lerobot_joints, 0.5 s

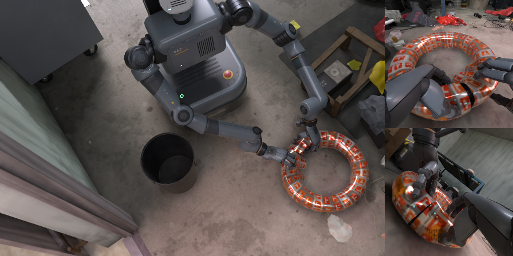R joints 51 -1 -81 45 131 20 -71, 595 198 66, 44 32 -84, 59 60 54, 48, tips 17 10 124, 26 73 125, 6 75 125, -14 68 121. L joints 8 42 -18 68 -117 39 -150, 557 292 59, 1 -56 -83, -86 -43 28, 51, tips 17 -9 124, 26 -73 124, 6 -79 125, -16 -89 121. Torso joints 35. Camera 1061 -191 1995, -39 3 -92, 40 91 -14
{"right_j1.pos": 50.8, "right_j2.pos": -0.8, "right_j3.pos": -80.8, "right_j4.pos": 45.3, "right_j5.pos": 131.1, "right_j6.pos": 20.1, "right_j7.pos": -70.7, "right_grip.pos": 50, "right_thumb_x.pos": 16.6, "right_thumb_y.pos": 10.0, "right_thumb_z.pos": 123.6, "right_index_x.pos": 25.9, "right_index_y.pos": 73.3, "right_index_z.pos": 124.8, "right_middle_x.pos": 5.6, "right_middle_y.pos": 75.2, "right_middle_z.pos": 124.5, "right_ring_x.pos": -14.5, "right_ring_y.pos": 68.0, "right_ring_z.pos": 121.0, "left_j1.pos": 8.2, "left_j2.pos": 41.6, "left_j3.pos": -18.1, "left_j4.pos": 67.7, "left_j5.pos": -116.8, "left_j6.pos": 38.6, "left_j7.pos": -149.7, "left_grip.pos": 53, "left_thumb_x.pos": 16.8, "left_thumb_y.pos": -8.5, "left_thumb_z.pos": 123.5, "left_index_x.pos": 25.9, "left_index_y.pos": -72.8, "left_index_z.pos": 124.5, "left_middle_x.pos": 5.6, "left_middle_y.pos": -78.5, "left_middle_z.pos": 125.3, "left_ring_x.pos": -16.3, "left_ring_y.pos": -88.8, "left_ring_z.pos": 121.0, "t1.pos": 34.9}

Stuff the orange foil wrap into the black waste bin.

{"right_j1.pos": 50.9, "right_j2.pos": 0.6, "right_j3.pos": -81.2, "right_j4.pos": 47.3, "right_j5.pos": 133.3, "right_j6.pos": 20.5, "right_j7.pos": -72.2, "right_grip.pos": 27, "right_thumb_x.pos": 16.8, "right_thumb_y.pos": 19.0, "right_thumb_z.pos": 123.6, "right_index_x.pos": 24.8, "right_index_y.pos": 62.6, "right_index_z.pos": 124.0, "right_middle_x.pos": 5.6, "right_middle_y.pos": 69.2, "right_middle_z.pos": 124.2, "right_ring_x.pos": -14.3, "right_ring_y.pos": 63.5, "right_ring_z.pos": 121.1, "left_j1.pos": 7.9, "left_j2.pos": 41.3, "left_j3.pos": -18.4, "left_j4.pos": 67.6, "left_j5.pos": -117.8, "left_j6.pos": 38.1, "left_j7.pos": -148.7, "left_grip.pos": 37, "left_thumb_x.pos": 17.8, "left_thumb_y.pos": -27.6, "left_thumb_z.pos": 121.5, "left_index_x.pos": 25.9, "left_index_y.pos": -66.8, "left_index_z.pos": 123.5, "left_middle_x.pos": 5.6, "left_middle_y.pos": -69.8, "left_middle_z.pos": 123.5, "left_ring_x.pos": -16.5, "left_ring_y.pos": -88.1, "left_ring_z.pos": 121.0, "t1.pos": 34.6}
